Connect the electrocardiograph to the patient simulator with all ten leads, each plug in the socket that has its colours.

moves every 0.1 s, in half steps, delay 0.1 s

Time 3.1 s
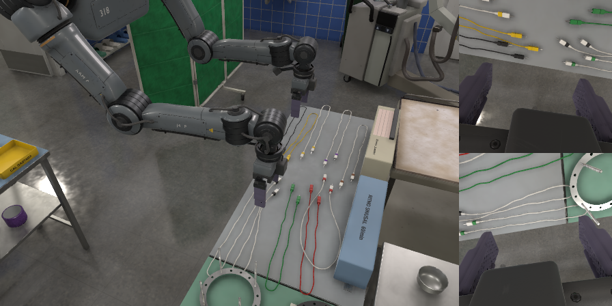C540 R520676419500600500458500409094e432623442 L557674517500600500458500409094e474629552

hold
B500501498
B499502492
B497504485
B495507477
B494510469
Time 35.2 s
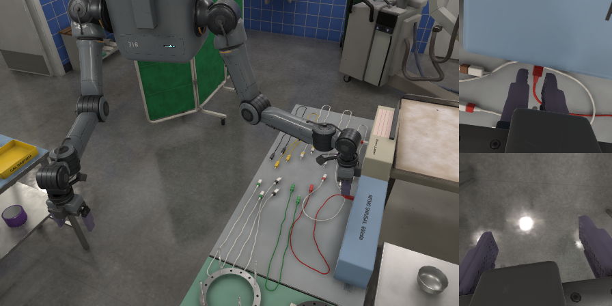C540 R369725432500600500402500520094e371672523 L596730471513599495465500406018e518681530

L488494528500464500500
L490498530500464500500
L491498528500462500500
L491500528500462500500
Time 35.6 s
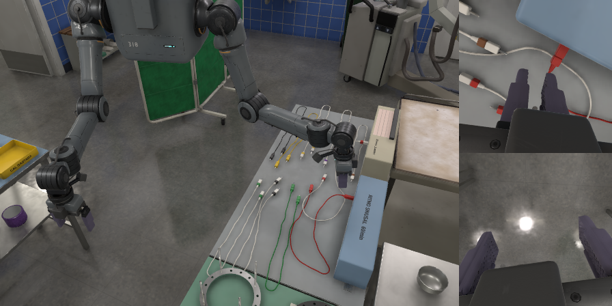C540 R369725432500600500402500520094e371672523 L594729477514599498491500400018e517682536

L493502527500464500500
L490502527501464501500
L490500527501462501500
L493500527500462500500
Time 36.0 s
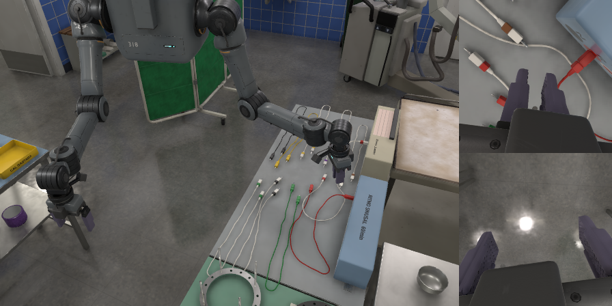C540 R369725432500600500402500520094e371672523 L592729483514599503520500402018e518682541

L493500527500464500500
L491500528500464500500
L491498528500464500500
L491500528500464500500
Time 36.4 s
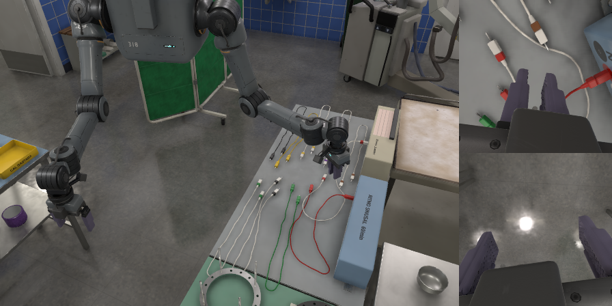C540 R369725432500600500402500520094e371672523 L590729489513599506547500412018e519682545

L491500525500462500500
L490500527500462500500
L491500528500464500500
L491502528501464501500
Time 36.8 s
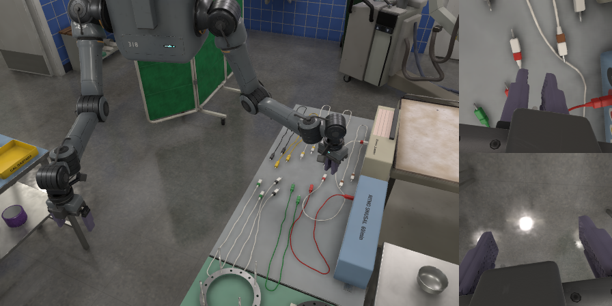C540 R369725432500600500402500520094e371672523 L588729495511599509570499429018e520682550

L491500525501464501500
L494500523500470500500
L494500517500480500500
L496500510500488500500
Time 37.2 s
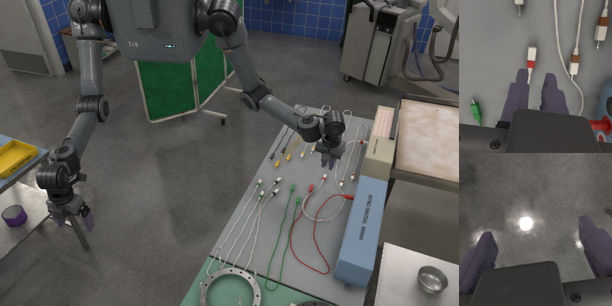C540 R369725432500600500402500520094e371672523 L586729501508599512585500448018e521681554

L500500503500496500500
hold
hold
L499518499
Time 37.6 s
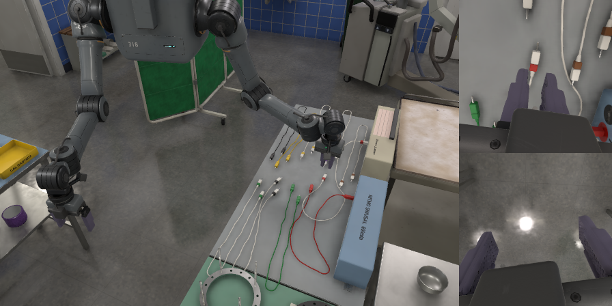C540 R369725432500600500402500520094e371672523 L586729501507599512587500450018e521681554

L497540497
L496560496
L499568496
L499558499
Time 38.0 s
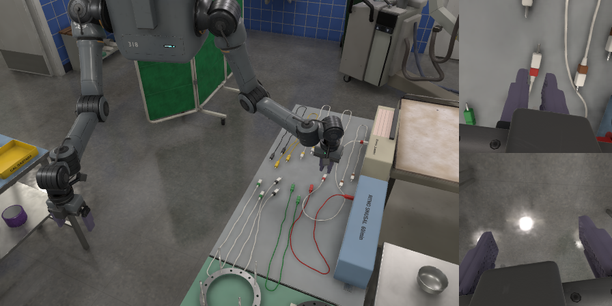C540 R369725432500600500402500520094e371672523 L585739501507599512587500450018e515683547

L500538503500500500500
L501518501
hold
hold
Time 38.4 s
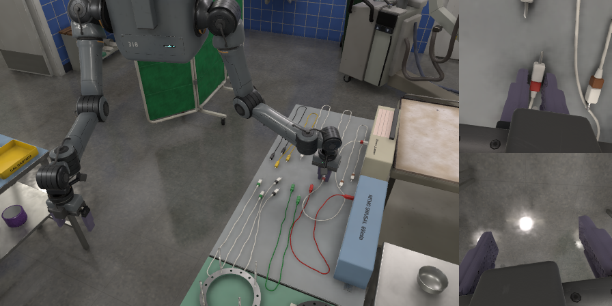C540 R369725432500600500402500520094e371672523 L585746501507599512587500450018e513684544

L501500501500500500482
hold
L500500500
hold
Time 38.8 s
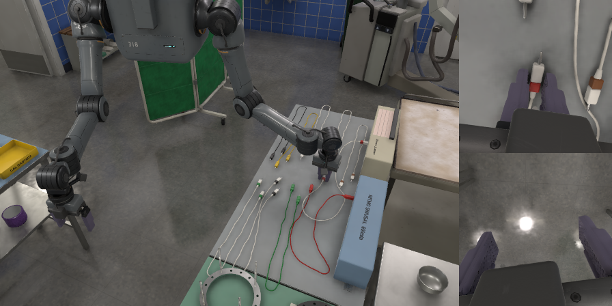C540 R369725432500600500402500520094e371672523 L586746501507599512587500450012e513684544

hold
hold
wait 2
L500482500500504500500
L500464500500510500500
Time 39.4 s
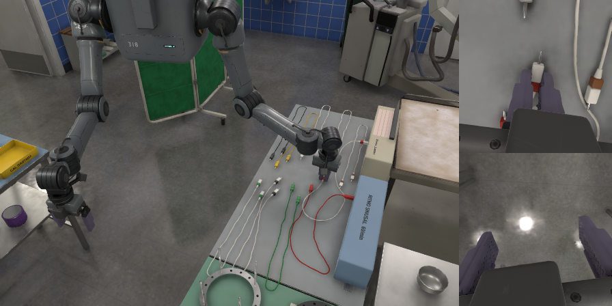C540 R369725432500600500402500520094e371672523 L585744501507599512586500449011e513684545

L501450496500520500500
L501444490500528500500
L500454483500532500500
L499468476500534500500
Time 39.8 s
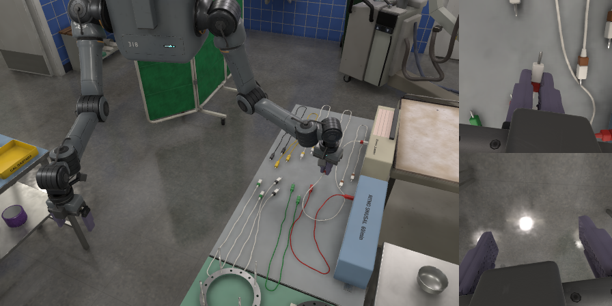C540 R369725432500600500402500520094e371672523 L586734499509599511577500436011e516683550

L499482470500534500500
L502490467500534500500
L502496467499534501500
L502498467499534501500
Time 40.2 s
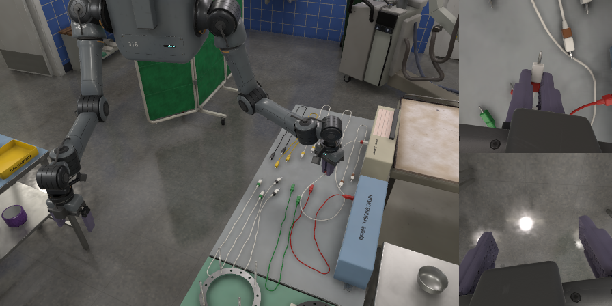C540 R369725432500600500402500520094e371672523 L586731493512599508558500418011e517683549

L500500466500534500500
L500500466500534500500
L500500466500536500500
L502500467499536499500
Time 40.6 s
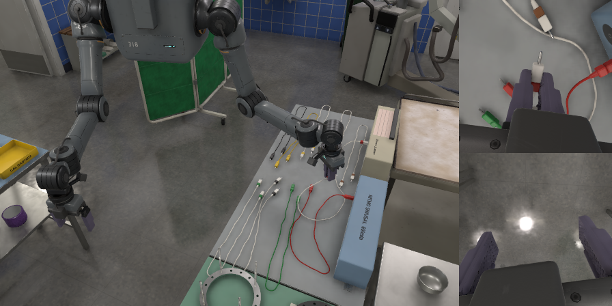C540 R369725432500600500402500520094e371672523 L586731484513599504531500405011e516683543

L502500467499534499500
L500500466500534500500
L500500466500534500500
L500500466500534500500
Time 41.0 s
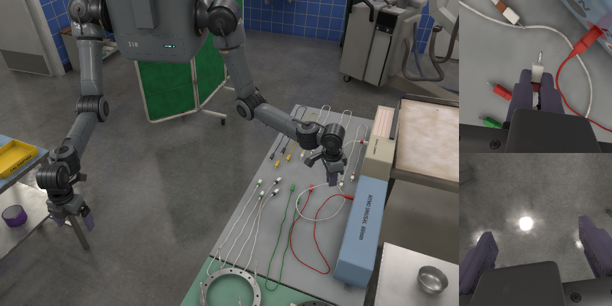C540 R369725432500600500402500520094e371672523 L586731477514599501504500400011e515683539

L500500466500534500500
L500500466500534500500
L503500466500534500500
L505504465500534500500
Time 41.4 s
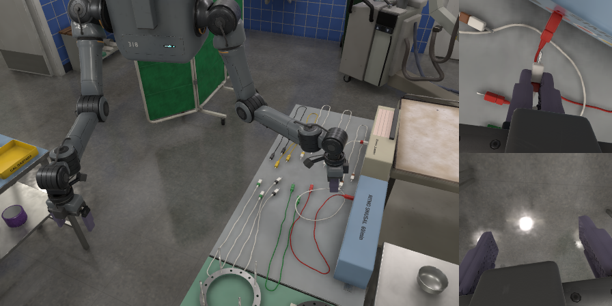C540 R369725432500600500402500520094e371672523 L586731470513599497478500402011e515683534

L510514465500532500500
L514524466497530500500
L517528475497520500500
L516524485500508500500
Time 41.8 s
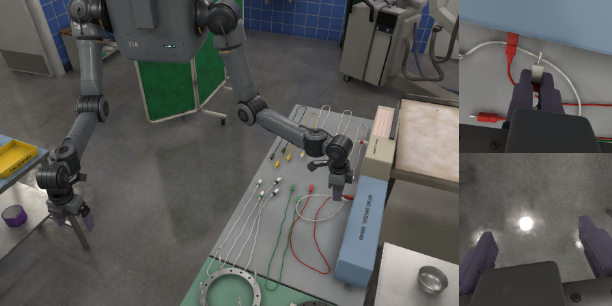C540 R369725432500600500402500520094e371672523 L589736463512599494458499409011e516681527

L510514493
hold
hold
hold
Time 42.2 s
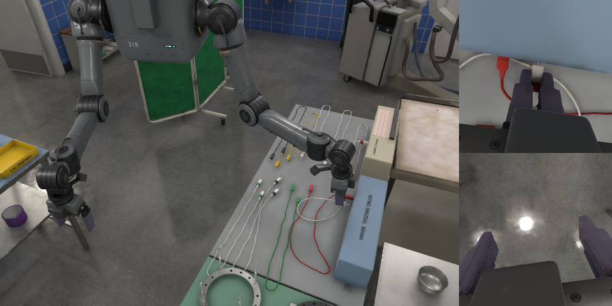C540 R369725432500600500402500520094e371672523 L590737462512599494457500410011e517680526

L506500500
L513500499
L516498496501500499500
L516498493
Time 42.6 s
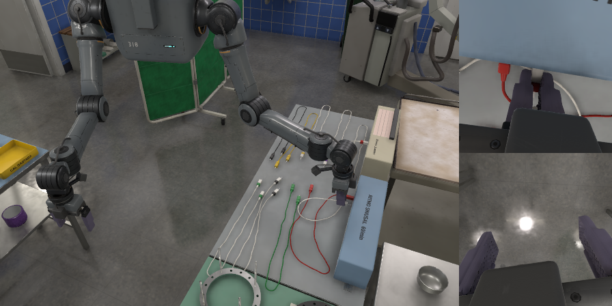C540 R369725432500600500402500520094e371672523 L592737461512599494457500410011e518680525

L516498493499498499500
L518498493497498497500
L518496493499500496500
L520496492
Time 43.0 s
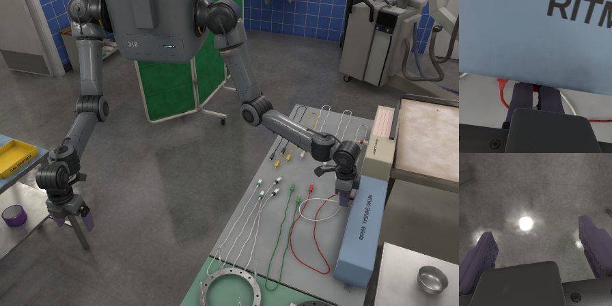C540 R369725433500600500402500520094e371672523 L594737460513599494458500409011e520678523

L524494490497500494500
L524494490
L521492493
hold
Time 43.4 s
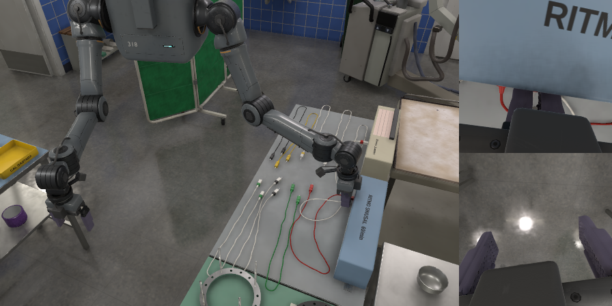C540 R368725433500600500402500520094e371672523 L595737460513599494457500409011e521678522

L509496497499500496500
L497500503500500500500
L496500504
hold
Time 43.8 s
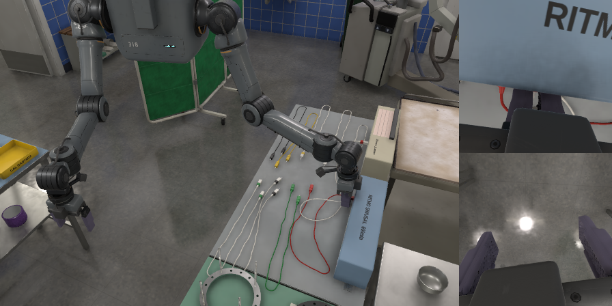C540 R369725432500600500402500520094e371672523 L595737460512599494457500410011e520678523

hold
hold
L496500504500498500510
L496500504500498500507
hold
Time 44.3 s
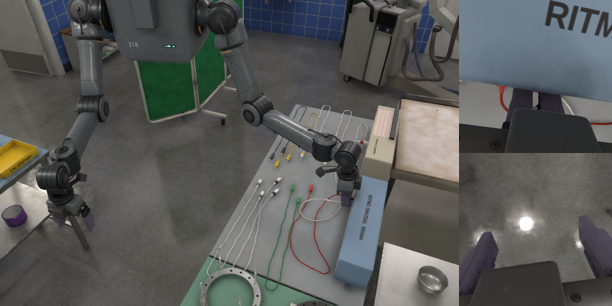C540 R369725432500600500402500520094e371672523 L595737460513599493458500409011e520678523

hold
L497498503
L496482501
L493466504500504500500
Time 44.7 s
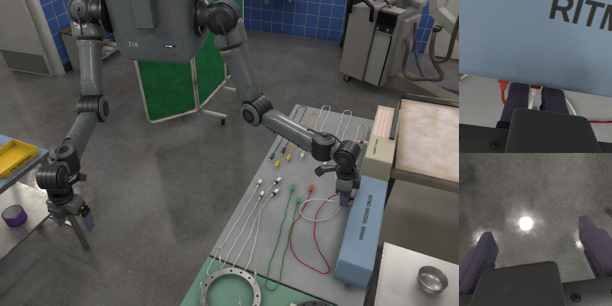C540 R369725432500600500402500520094e371672523 L594737460513599494458500409018e520679524

L493462515503514500500
L497468523503524500500
L501482524500530500500
L503492525499534501500
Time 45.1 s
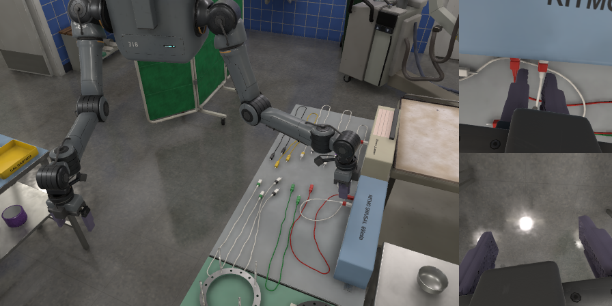C540 R369725432500600500402500520094e371672523 L593729465512599493444501417018e518680527

L505498526500536500500
L507500527500536500500
L507500527500536500500
L508500526500536500500
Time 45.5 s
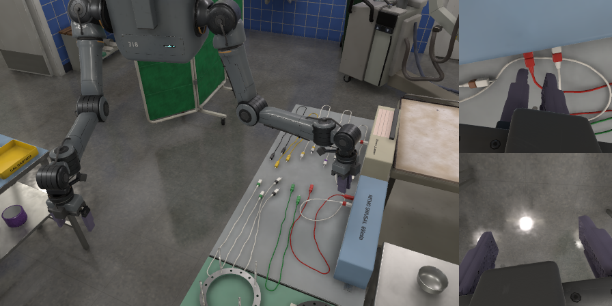C540 R369725432500600500402500520094e371672523 L595729470509599489423500436018e515681528

L507500524500536500500
L507500524500536500500
L505500526500536500500
L507500527501536501500
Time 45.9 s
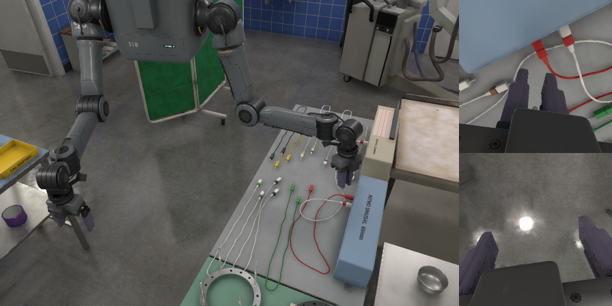C540 R369725432500600500402500520094e371672523 L596729476506599487409500459018e514681527

L508500526501536501500
L510500524500536500500
L507500524500536500500
L505500526500536500500
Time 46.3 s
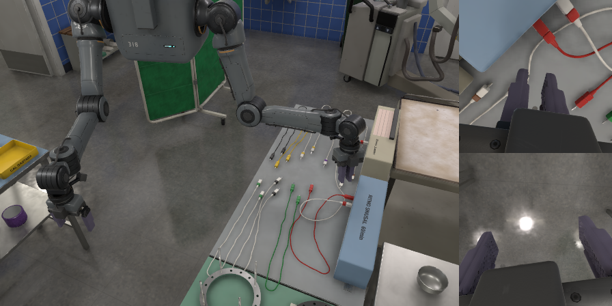C540 R369725432500600500402500520094e371672523 L598729482502599486401500486018e515681525

L507500527500534500500
L507500527500534500500
L507500527500536500500
L507500524500536500500
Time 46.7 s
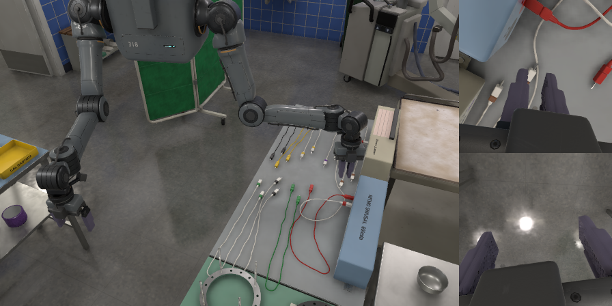C540 R369725432500600500402500520094e371672523 L599729487498599486401500510018e516680524

L507500524500536500500
L507500524500534500500
L507500521501528499500
L504500516501520499500
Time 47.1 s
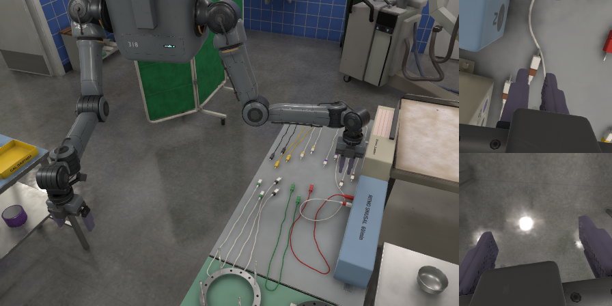C540 R369725432500600500402500520094e371672523 L601729493495599487408500538018e520679523

L501500510500512500500
hold
hold
hold
L500518500
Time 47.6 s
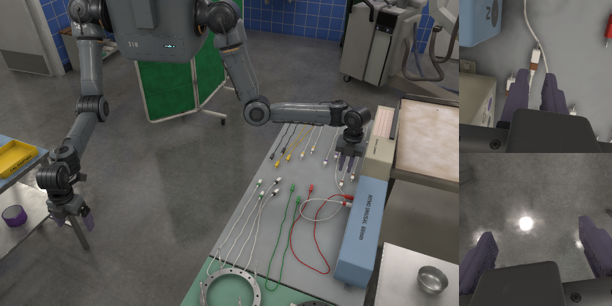C540 R369725432500600500402500520094e371672523 L601729494494599487410500543018e520678523

L501540499
L501560501501500501500
L501566499
L500556497
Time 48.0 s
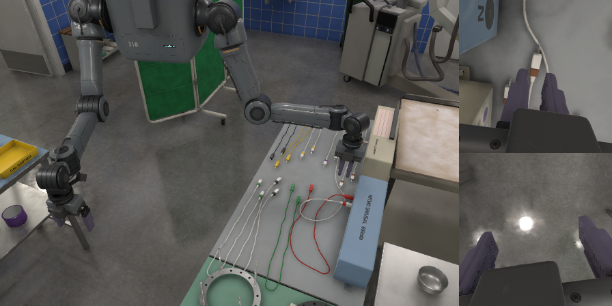C540 R369725432500600500402500520094e371672523 L601739494494599488410499543018e523679529

L500538497
L499520499
hold
hold
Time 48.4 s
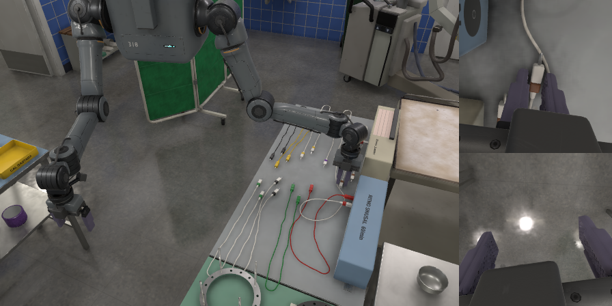C540 R369725432500600500402500520094e371672523 L601746493494599488410500543018e524679531

L500500500500500500482
hold
hold
hold
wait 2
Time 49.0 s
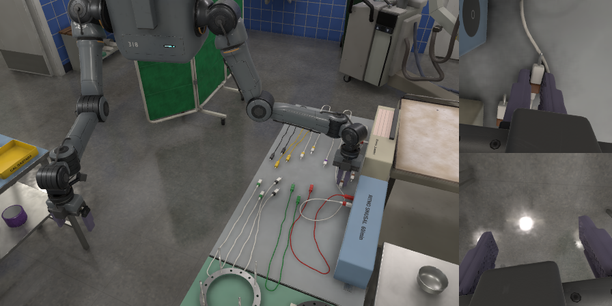C540 R369725432500600500402500520094e371672523 L601746493494599488410500543011e524679531

hold
hold
L500478500
L499458499500498500500
L493446487500492500500
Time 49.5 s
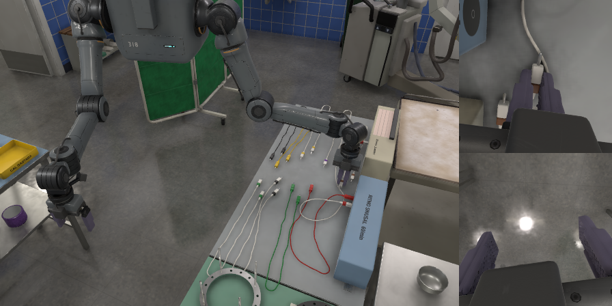C540 R369725432500600500402500520094e371672523 L601743493494599488410500543011e522679529

L486444477500484500500
L482458464500474500500
L478478455501466501500
L476492450501464501500
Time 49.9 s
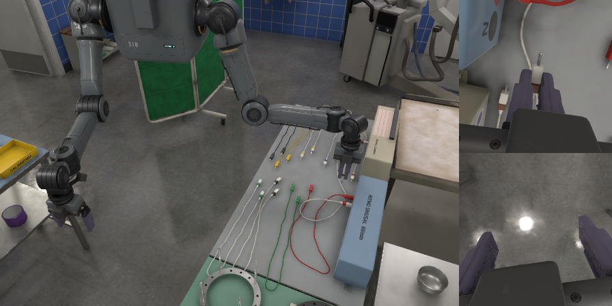C540 R369725432500600500402500520094e371672523 L598733487496599487404500528011e517680525

L476498450500464500500
L476500450499464499500
L479500450499464499500
L479500450500464500500
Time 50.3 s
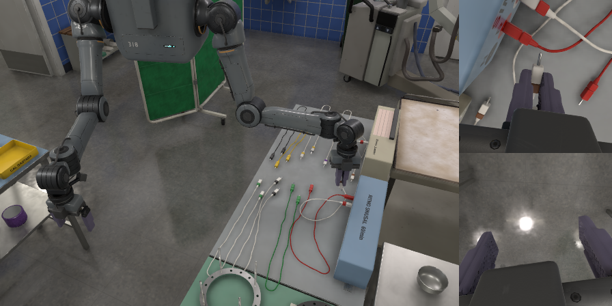C540 R369725432500600500402500520094e371672523 L593732476500599487400500501011e513681525

L479498450500464500500
L476498450500464500500
L476498450499466501500
L476498450499466501500
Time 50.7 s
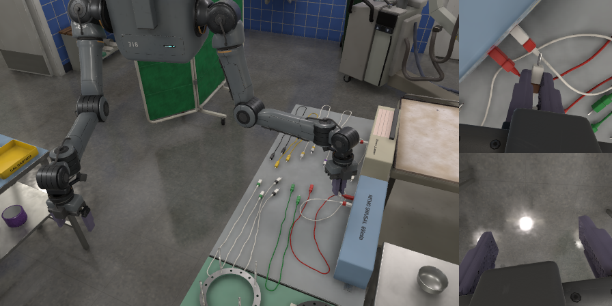C540 R369725432500600500402500520094e371672523 L588732465503599487404500473011e513681524

L478498449499464499500
L478500452501464499500
L478500452500464500500
L478498449499464499500
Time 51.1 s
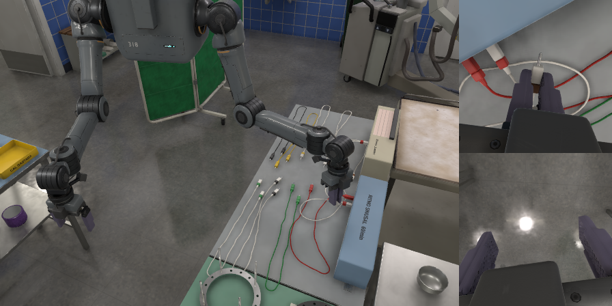C540 R369725432500600500402500520094e371672523 L583732455507599489415500448011e514680523

L478498449500464500500
L478498449500464500500
L478498449499464501500
L476500450499464501500
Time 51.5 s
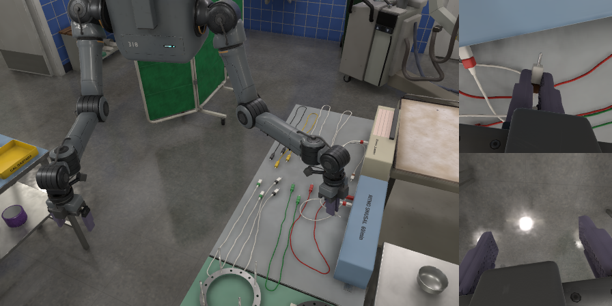C540 R369725432500600500402500520094e371672523 L578731443510599491432500426011e516678518

L479502450500466500500
L488512450500468500500
L498522455500472500500
L506526469500484500500
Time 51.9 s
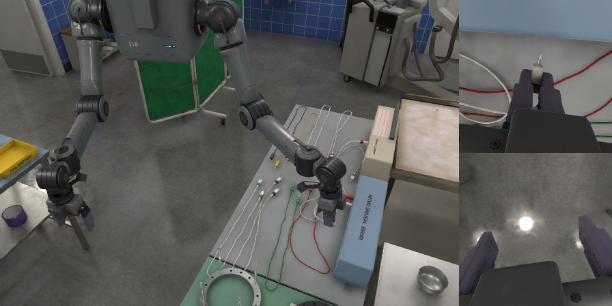C540 R369725432500600500402500520094e371672523 L574733434511599494451500413011e517675512

L511524483500494500500
L509516494
L504506499
hold
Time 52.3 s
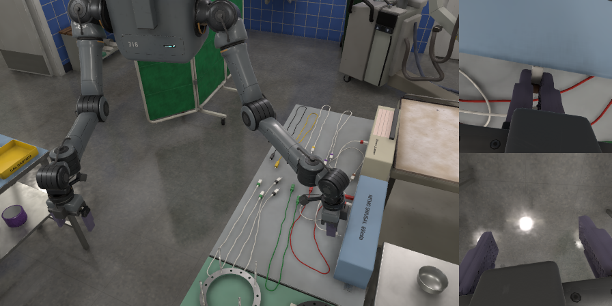C540 R369725432500600500402500520094e371672523 L576738429512599495458500409011e519671505

hold
L504498499500500497500
L507498496
L511498494499500499500
